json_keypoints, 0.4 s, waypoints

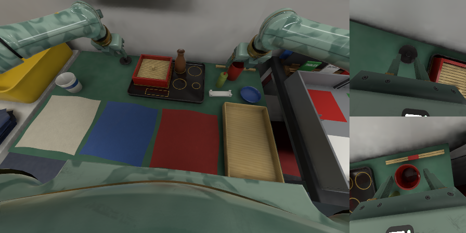R 634 -233 70, 43 1 -90, 0 -100 -1, 81. L 669 321 58, 46 0 -89, 1 -100 0, 36. Base. Head 6 64. Camera 178 6 438, 43 4 -90, 10 -100 0
{"right": {"points": [582.7, -233.6, 178.6, 634.3, -182.2, 70.7, 634.0, -283.0, 69.6]}, "left": {"points": [613.6, 321.0, 164.7, 669.6, 293.6, 58.4, 669.0, 349.4, 58.4]}, "base": [0.0, 0.0, 0.000], "head": [0.098, 1.120]}

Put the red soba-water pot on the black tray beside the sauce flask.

{"right": {"points": [584.8, -233.6, 173.5, 636.6, -182.2, 65.8, 636.3, -283.0, 64.7]}, "left": {"points": [613.7, 321.2, 164.7, 669.7, 293.7, 58.4, 669.2, 349.5, 58.4]}, "base": [0.0, -0.1, 0.000], "head": [0.099, 1.118]}
